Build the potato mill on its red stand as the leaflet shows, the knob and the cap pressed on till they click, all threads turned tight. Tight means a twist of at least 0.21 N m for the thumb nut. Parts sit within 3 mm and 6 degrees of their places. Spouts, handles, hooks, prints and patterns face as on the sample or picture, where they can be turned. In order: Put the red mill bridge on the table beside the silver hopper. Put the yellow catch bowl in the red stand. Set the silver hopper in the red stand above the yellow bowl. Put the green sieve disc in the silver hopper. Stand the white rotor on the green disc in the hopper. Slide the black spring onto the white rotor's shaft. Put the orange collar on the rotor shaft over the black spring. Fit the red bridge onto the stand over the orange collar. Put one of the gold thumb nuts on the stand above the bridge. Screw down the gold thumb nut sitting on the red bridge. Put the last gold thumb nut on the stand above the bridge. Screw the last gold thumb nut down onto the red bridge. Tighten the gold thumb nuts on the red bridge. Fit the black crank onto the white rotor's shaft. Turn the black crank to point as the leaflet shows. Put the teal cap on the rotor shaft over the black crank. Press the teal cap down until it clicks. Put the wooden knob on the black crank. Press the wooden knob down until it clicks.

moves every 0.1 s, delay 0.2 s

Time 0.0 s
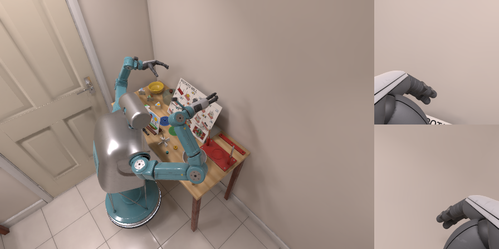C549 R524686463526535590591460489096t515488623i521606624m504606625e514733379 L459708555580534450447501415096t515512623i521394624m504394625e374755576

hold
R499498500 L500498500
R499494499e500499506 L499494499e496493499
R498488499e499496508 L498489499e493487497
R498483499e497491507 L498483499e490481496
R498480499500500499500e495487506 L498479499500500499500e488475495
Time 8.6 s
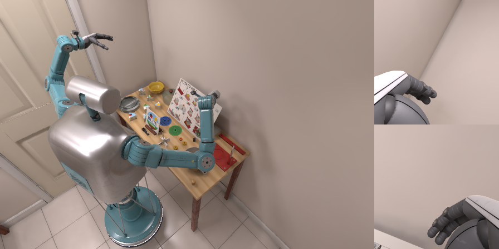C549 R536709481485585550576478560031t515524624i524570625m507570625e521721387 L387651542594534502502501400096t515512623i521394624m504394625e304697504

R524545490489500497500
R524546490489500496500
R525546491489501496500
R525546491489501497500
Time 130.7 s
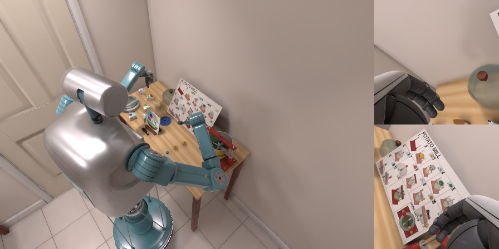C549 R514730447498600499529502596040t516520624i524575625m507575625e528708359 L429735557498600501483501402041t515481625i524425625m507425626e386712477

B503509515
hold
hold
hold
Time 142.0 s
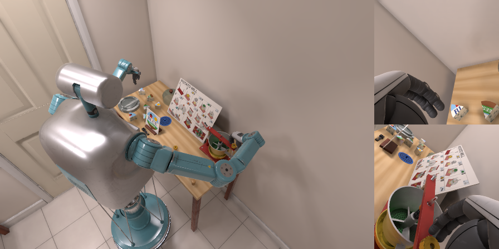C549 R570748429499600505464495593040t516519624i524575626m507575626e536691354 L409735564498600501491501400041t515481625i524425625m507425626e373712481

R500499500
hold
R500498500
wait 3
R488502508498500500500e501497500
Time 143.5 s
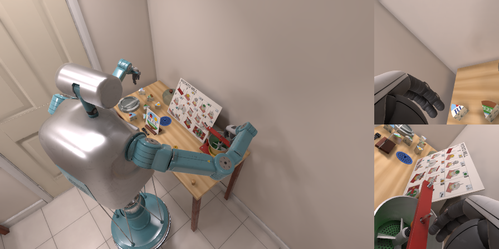C549 R565748442500600501465499594039t519521624i524575626m507575626e536692362 L409735564498600501491501400041t515481625i524425625m507425626e373712481

R511502481t496495500
R500501479t499495500
R490501482t501494500
R483500490t504494501
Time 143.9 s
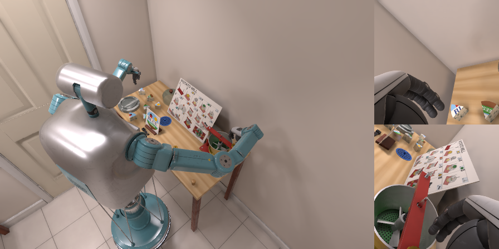C549 R571749437500600501464499593037t510523624i524575626m507575626e536691364 L409735564498600501491501400041t515481625i524425625m507425626e373712481

R478500500t507497501
R481500511t509502501
R488500519t508507500
R499500522t505510500
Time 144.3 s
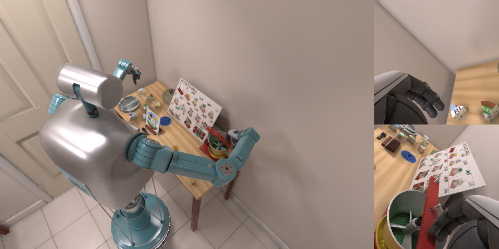C549 R565749433501600500464500593050t511510625i524575626m507575626e536691355 L410735564498600501491501400041t515481625i524425625m507425626e373712481

R510500520t500511499
R518500511t496509499
R522501500t493505499
R518501489t492500500
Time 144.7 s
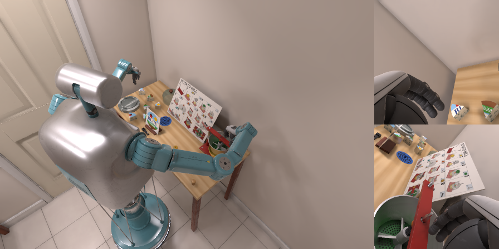C549 R565749441500600500465500594039t523521624i524575626m507575626e535692362 L409735564498600501491501400041t515481625i524425625m507425626e373712481

R511501481t493496500
R501502478t495493501
R491502480t499490501
R482501488t504490502e502495476
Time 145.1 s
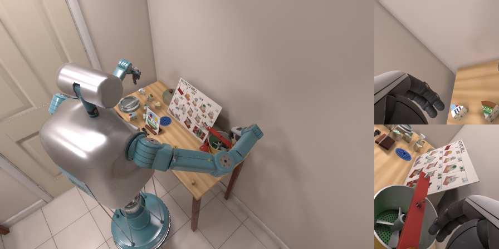C549 R571749437500600501464499593032t512528623i524575626m507575626e536692365 L409735564498600501491501400041t515481625i524425625m507425626e373712481

R477501499t509493502
R480501511t511499501
R488501519t509505500
R499500522t505509500
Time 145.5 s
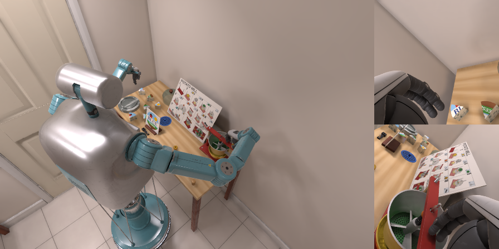C549 R565749433501600500464500593049t511510625i524575626m507575626e536690355 L410735563498600501491501400041t515481625i524425625m507425626e373712481

R510500519t500510500
R518500511t496510500
R522501500t493505499
R519501489t491500499
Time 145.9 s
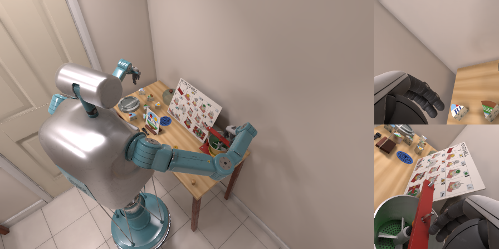C549 R565749441500600500465499594040t524520625i524575626m507575626e535692362 L409735564498600501491501400041t515481625i524425625m507425626e373712481

R512502481t492496500
R501502478t494492501
R490502480t498489502
R482501488t503489502
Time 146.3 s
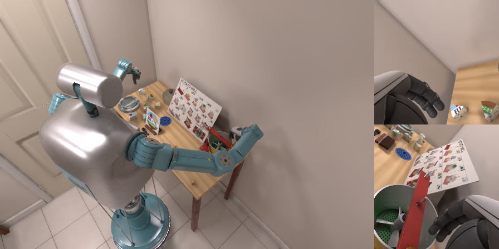C549 R571749437500600501465499594032t512528623i524575626m507575626e536691365 L409735564498600501491501400041t515481625i524425625m507425626e373712481

R477500499t508493501
R481500511t510499501
R488501519t509505500
R499501522t506509500
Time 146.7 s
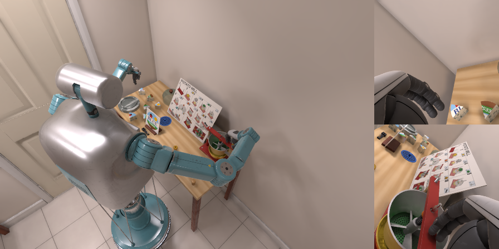C549 R565749433501600500464500593050t511510624i524575626m507575626e536691355 L410735563498600501491501400041t515481625i524425625m507425626e373712481

R510500519t501512499
R518500511t496511499
R522501501t493506500
R519501489t491501500
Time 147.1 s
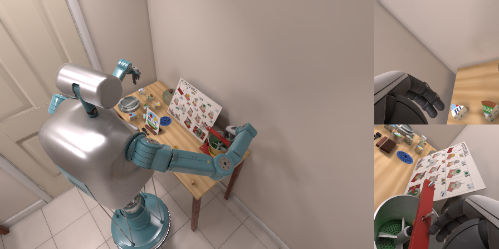C549 R565749441500600500465500594040t524519624i524575626m507575626e535693362 L409735564498600501491501400041t515481625i524425625m507425626e373712481

R512501481t492496501
R501502477t494492501
R490502480t498489502
R482502488t503489502
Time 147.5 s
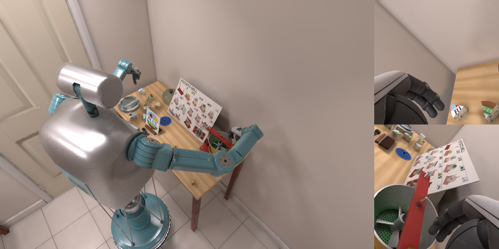C549 R571749437500600501465499593032t512528623i524575626m507575626e535692365 L409735564498600501491501400041t515481625i524425625m507425626e373712481

R477501499t508493501e501497483
R481500510t510499501
R488500519t509505500
R499500522t505509500
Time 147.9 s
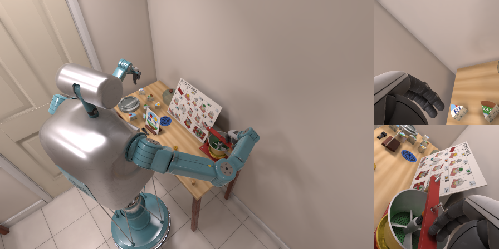C549 R565750433501600500464500593050t511510625i524575626m507575626e536691355 L410735563498600501491501400041t515481625i524425625m507425626e373712481

R510500519t501512499
R518499512t495513499
R523499505t489516499
R525500495t484516499
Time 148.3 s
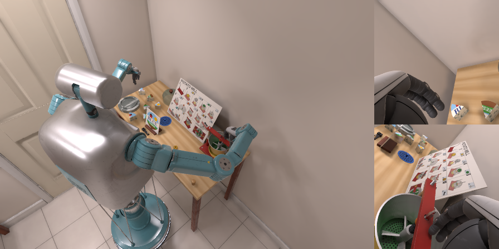C549 R565750440499600500465500594051t530509624i524575626m507575626e535692361 L409735563498600501491501400041t515481625i524425625m507425626e373712481

R525499486t476515500
R515498478502499499500t470511500
R504498474503499499500t466504501
R502499482503498499500t466497501
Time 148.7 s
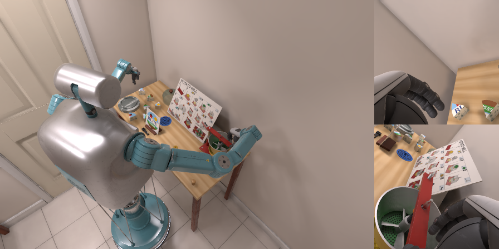C549 R569749436499600500466499594033t541526621i524575626m507575626e535692364 L408735564498600501491501400041t515481625i524425625m507425626e373712481

Rt470488501
R510499496t472482501
Rt471481500
Rt484490498
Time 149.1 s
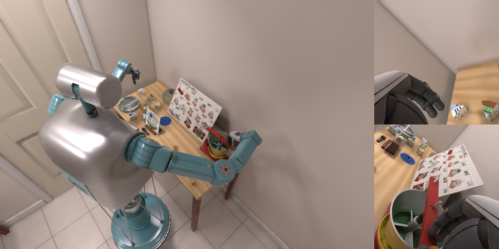C549 R568749430499600502465497593029t521530623i524575626m507575626e536692354 L409735564498600501491501400041t515481625i524425625m507425626e373712481

R499499501t508495502i500501500m500501500
R499491499t516498503
R498484498t516500503
R489478502500499501500t509501501
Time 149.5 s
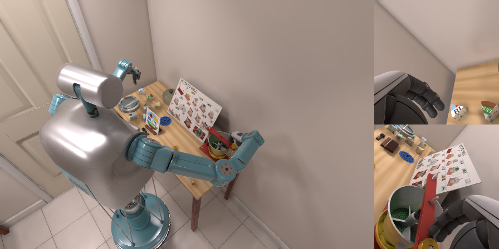C549 R570748430499600503464497593044t503517623i524575626m507575626e536691355 L409735564498600501491501400041t515481625i524425625m507425626e373712481

R477475506500498501500
R464479512500497500500e502489488
R456488515500497500500
R454502517500496500500
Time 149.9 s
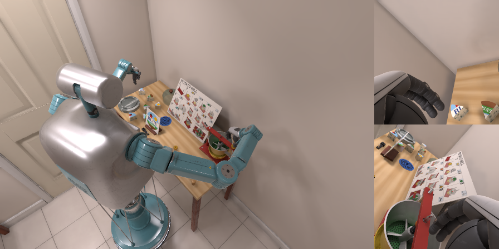C549 R563739432499600503463497593044t515517625i524576626m507576626e536688351 L409735564498600501491501400041t515481625i524425625m507425626e373712481

R455515517500496500500
R456523517500497501500
R457527516500497501500
R459529516500496500500
